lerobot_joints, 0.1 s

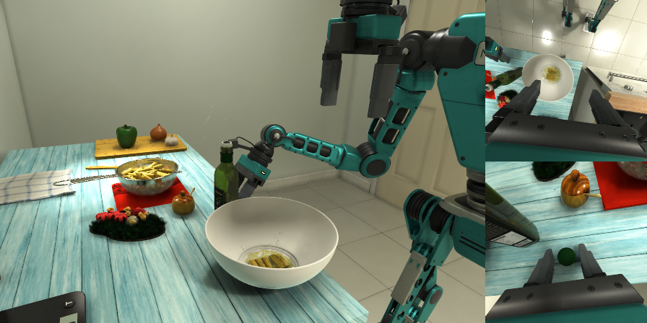R joints 0 13 25 102 -154 75 -24, 450 -410 24, 57 2 -82, 4 -100 0, 48. L joints 104 1 -82 81 -77 100 -98, 403 -74 340, 0 0 -100, 0 100 0, 94. Torso joints 211. Camera 772 294 418, -42 -84 -34, -90 44 2
{"right_j1.pos": -0.2, "right_j2.pos": 13.1, "right_j3.pos": 25.2, "right_j4.pos": 102.3, "right_j5.pos": -153.6, "right_j6.pos": 75.2, "right_j7.pos": -24.1, "right_grip.pos": 51, "left_j1.pos": 103.9, "left_j2.pos": 0.7, "left_j3.pos": -82.3, "left_j4.pos": 80.9, "left_j5.pos": -77.4, "left_j6.pos": 99.7, "left_j7.pos": -97.8, "left_grip.pos": 100, "t1.pos": 211.2}

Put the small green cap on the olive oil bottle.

{"right_j1.pos": -0.2, "right_j2.pos": 13.2, "right_j3.pos": 25.1, "right_j4.pos": 102.3, "right_j5.pos": -153.5, "right_j6.pos": 75.2, "right_j7.pos": -24.0, "right_grip.pos": 51, "left_j1.pos": 103.9, "left_j2.pos": 0.7, "left_j3.pos": -82.3, "left_j4.pos": 80.9, "left_j5.pos": -77.4, "left_j6.pos": 99.8, "left_j7.pos": -97.8, "left_grip.pos": 100, "t1.pos": 211.0}
